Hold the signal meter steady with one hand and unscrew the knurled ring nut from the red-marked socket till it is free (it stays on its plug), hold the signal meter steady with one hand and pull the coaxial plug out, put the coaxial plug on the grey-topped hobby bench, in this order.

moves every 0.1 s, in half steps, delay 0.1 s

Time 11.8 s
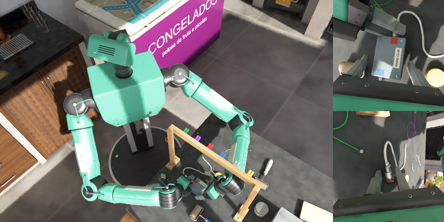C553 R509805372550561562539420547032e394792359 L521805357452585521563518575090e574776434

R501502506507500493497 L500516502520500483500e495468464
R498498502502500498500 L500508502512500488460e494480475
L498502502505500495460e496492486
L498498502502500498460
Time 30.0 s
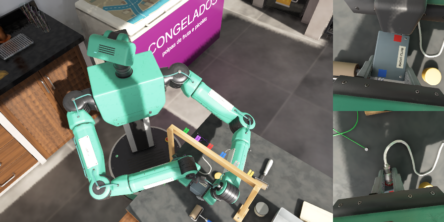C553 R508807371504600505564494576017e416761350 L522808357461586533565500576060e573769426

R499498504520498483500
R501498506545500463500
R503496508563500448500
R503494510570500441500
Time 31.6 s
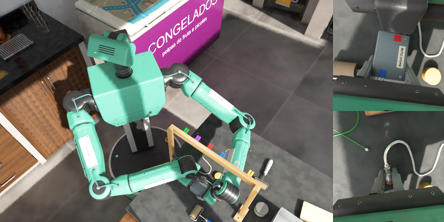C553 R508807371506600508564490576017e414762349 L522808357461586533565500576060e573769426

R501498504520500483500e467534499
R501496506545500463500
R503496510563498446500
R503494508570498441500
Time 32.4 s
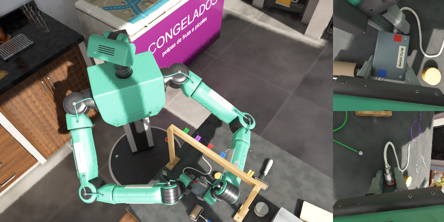C553 R509806373549565559542424550027e392788356 L522808357462586533564500576060e573769426

R498500500480500515500e516476485
R496504499455500537500
R493504497439500552500
R493504495432500559500
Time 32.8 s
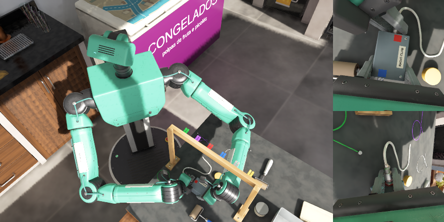C553 R509806372538580546551440561017e399777351 L522808357462586533565500576060e573769426

R491502495432500557500
R493500495446500545500
R493500497466500527510
R496498501496500503500
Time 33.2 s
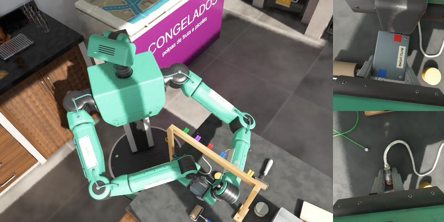C553 R508807371504600504564494576017e416760349 L522808357461586533565500576060e573769426

R501498504522498483500e467534499
R501498506545498463500
R503496508563500448500
R503494508570500441500
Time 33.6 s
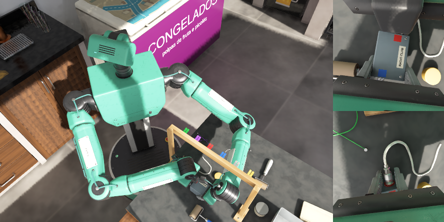C553 R509807372520595526560467573027e403772349 L522808357462586533565500576060e573769426

R503494508568500441500
R503494504554502454500
R502494502534502471473
R501496504505500493500
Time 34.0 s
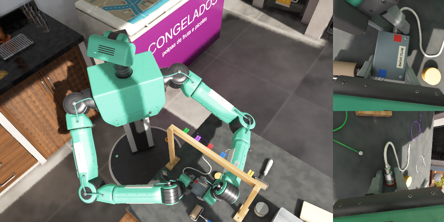C553 R510806373549565559542424549027e393787356 L522808357462586533564500576060e573769426

R496502503480500515500
R494504501457500537500e537436466
R492504499439500552500
R490506498430500559500
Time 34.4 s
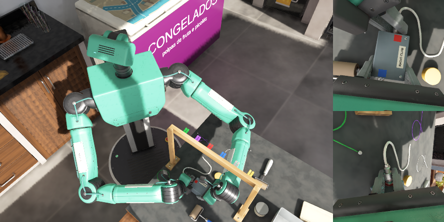C553 R509806372539580546551440561017e399777351 L522808357462586533565500576060e573769426

R488504498432500559500
R488502498446500545500
R490500500466498529500
R492500501482500517500
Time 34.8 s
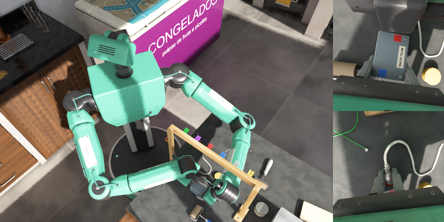C553 R508807371505600505564493577017e416759349 L522808357461586533565500576060e573769426

hold
hold
R496498503513500490510
R501498504527498478500e459542496
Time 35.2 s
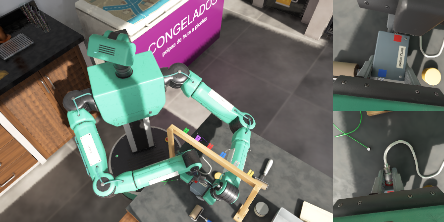C553 R508807371501600501564499577019e415759349 L521808357462586533565500576060e573769426

R503498504547498463500
R505498507563500448500
R503496508570502441500
R503494506566500444500
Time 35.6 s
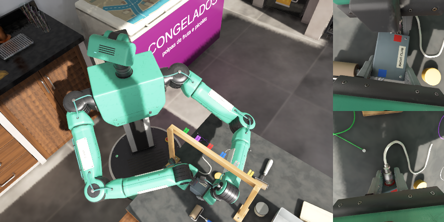C553 R509806372526591532558459570027e403772349 L521808357461586533564500576060e573769426

R503494504552500456500
R503496504534502471473
R500498502507500493500
R498500500480500515500
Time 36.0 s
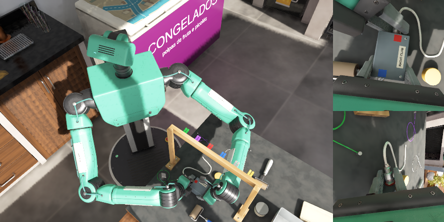C553 R510805373552558562538419545017e392789357 L521808357461586533564500576060e573769426

R496504499455500537500e539434466
R493504497439500552500
R493504495430500559500
R491502495432500557500
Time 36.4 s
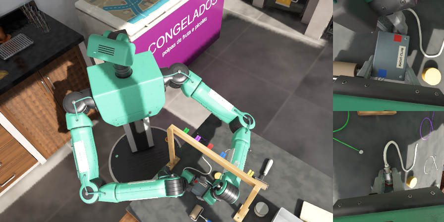C553 R509806372529589535557455568017e404770349 L522808357461586533565500576060e573769426

R493500495448500544500
R493498497468500527510
R496498501495500505500
R499498504520500483500
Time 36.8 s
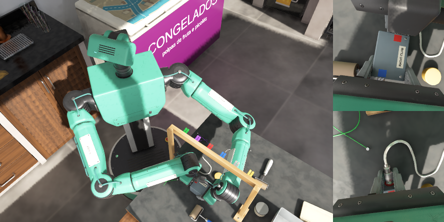C553 R508807371502600503564497577027e415759349 L522808357461586533564500577060e573769426

R501498506545498461500
R503496508563498446500e408600510
R503494508570500441500e409618530
R503494508568500443500
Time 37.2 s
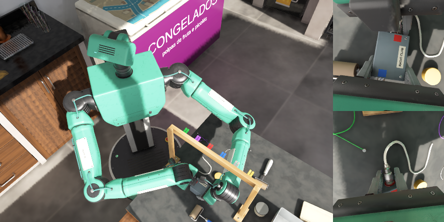C553 R509806372526591532558459570027e403771349 L522808357461586533564500576060e573769426

R503494506552500456500
R502496502534502471473
R500498502507500493500
R498502500482500515500
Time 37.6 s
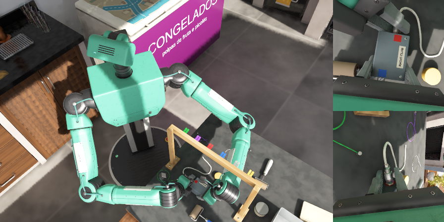C553 R510805373552559562538419545017e392789357 L522808357462586533564500577060e573769426

R496504501457500537500
R493504497437500552500
R493504495430500559500
R491502495434500556500
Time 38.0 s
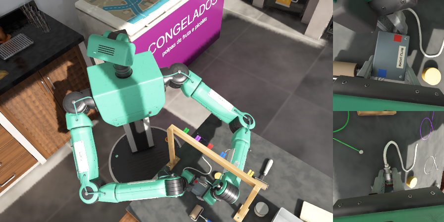C553 R509806372533585540555448565017e399776350 L522808357462586533565500576060e573769426

R493500495448500542500
R493498497468500527510
R496498501494500503500
R498498502520500483500e467536499
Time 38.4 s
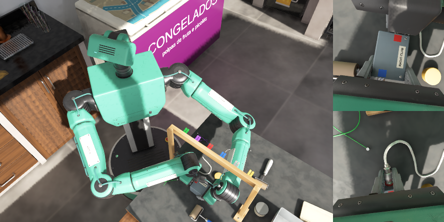C553 R508807371502600502564497577027e415758349 L522808357461586533564500576060e573769426

R501498506545498463500
R503496508563498448500
R503496510570500441500
R503494508568502441500
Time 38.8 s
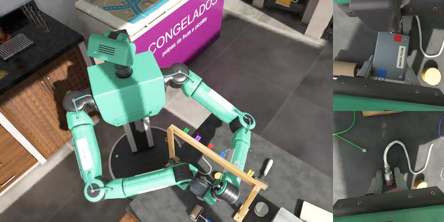C553 R509806372525591532558460570027e403771349 L522808357462586533565500576060e573769426

R503494506554502454500
R502496502534500471473
R500496502507500493500
R498500500480500515500
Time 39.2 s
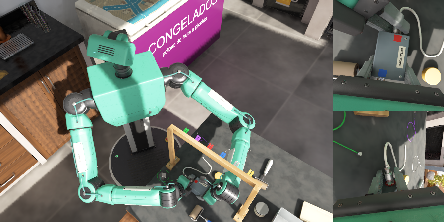C553 R510805373551560562538420546027e391789356 L522808357462586533564500576060e573769426

R494504501455500537500
R493504497439500552500e565406460
R491504495432500559500
R491502495432500557500
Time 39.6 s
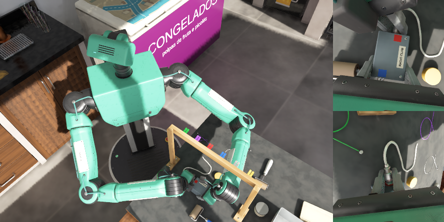C553 R509806372529589535557455568017e404770349 L522808357461586533565500576060e573769426

R493500495446500545500
R493498497468500527510
R496498501494500503500
R499498504520498483500
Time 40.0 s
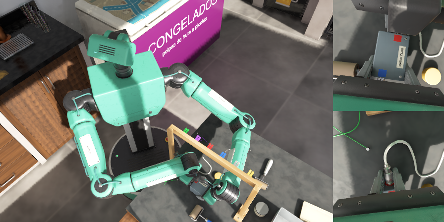C553 R508807371502600502564497577027e415759349 L522808357461586533564500576060e573769426

R501498506545498463500
R503496508563500448500
R503494508572500441500e407618528
R503494508568500441500
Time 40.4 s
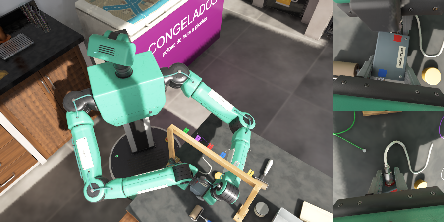C553 R509806372530588537556452567027e398777350 L522808357462586533565500576060e573769426

R503496506554502454500
R503496504534502471473
R501496504507500493500
R496500501480500515500
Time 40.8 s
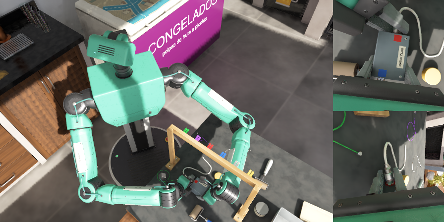C553 R510805373551559562538420545017e391789357 L522808357462586533564500576060e573769426

R494504501455500537500
R492504499439500552500
R490504498432500559500
R490502498434498556500
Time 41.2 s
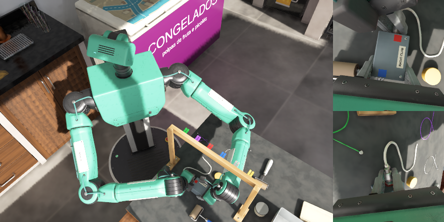C553 R509806372529589534558455568017e404769348 L522808357461586533565500576060e573769426

R490500498448498544500
R490498500464500530500
R492498501482500515500
hold
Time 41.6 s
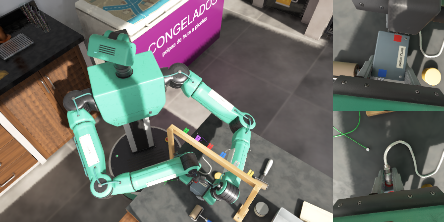C553 R508807371502600502564497577017e416757348 L521808357461586533565500576060e573769426

hold
R498498502513500490510e482522499
R503498504527500478500
R503498506547500463500
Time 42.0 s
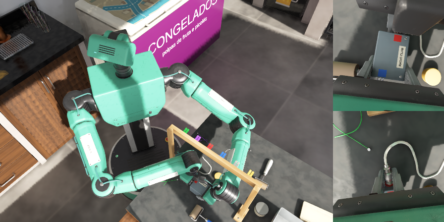C553 R508807371503600503564496577022e415758348 L521808357461586533564500577060e573769426

R505496507561500448500
R503496508568500441500
R503494508568500441500e426618544
R503494504554500454500
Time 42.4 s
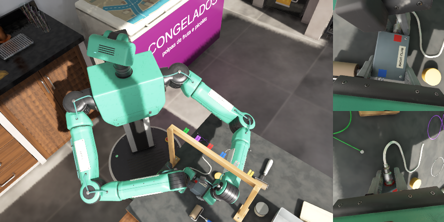C553 R509806373535583543553444564027e398776350 L521808357461586533564500577060e573769426

R501496504534500471473
R500498502507500493500
R498502500480500517500
R496502499455500539500
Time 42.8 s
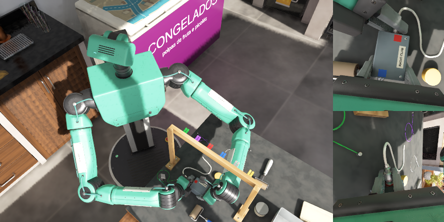C553 R510805373550562560540422548017e392786354 L521808357461586533564500577060e573769426

R495504497439500552500
R493504495432500557500
R493502493432500557500
R493498495448500542500
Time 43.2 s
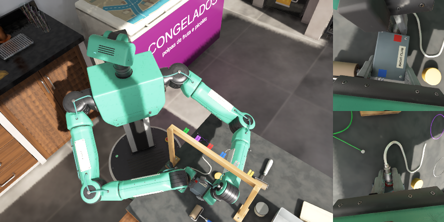C553 R509807372523593528560463571017e404768348 L521808357461586533565500576060e573769426

R495498497468500527510
R496496501495500505500
R499496504520498483500
R501498506545498461500e427576499
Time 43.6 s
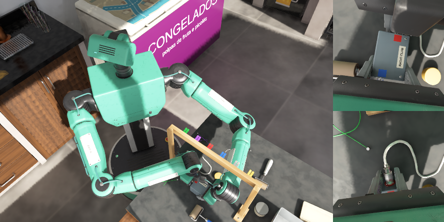C553 R508807371505600506564492576027e413759348 L522808357461586533564500577060e573769426

R503498508563500446500
R503496510570500441500
R503492510570500441500
R503494506554500454500
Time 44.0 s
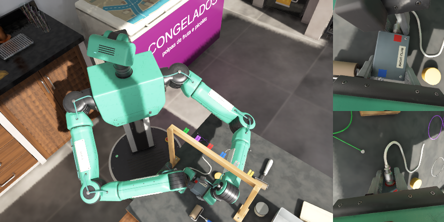C553 R509806373535583543553445564027e398776350 L522808357462586533564500576060e573769426

R500496502534502471473
R500496502507500493500
R498502500482500515500
R496504499455500537500
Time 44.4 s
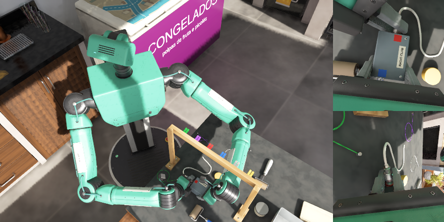C553 R510805373551560561538420546017e391788356 L522808357462586533564500577060e573769426

R493504497437500554500
R493504495432500559500
R493502493432500557500
R493500495446500543500
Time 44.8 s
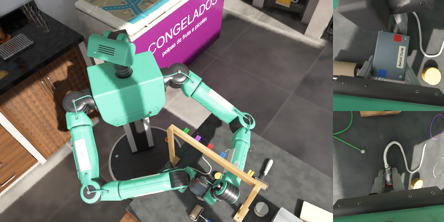C553 R508807372518596523561471573017e409762347 L522808357461586533565500576060e573769426

R495498497467500525510
R496498499494500503500e511500504
R498498502520500483500e465536497
R501498506545498463500
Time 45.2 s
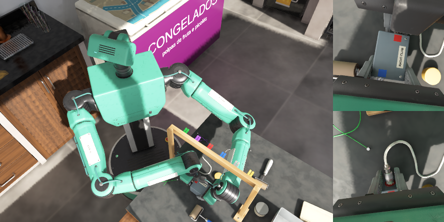C553 R508807371503600504564495577027e415757348 L522808357461586533564500576060e573769426

R503496510563498448500
R503494510570500441500
R503494510568500441500
R503494506554500454500
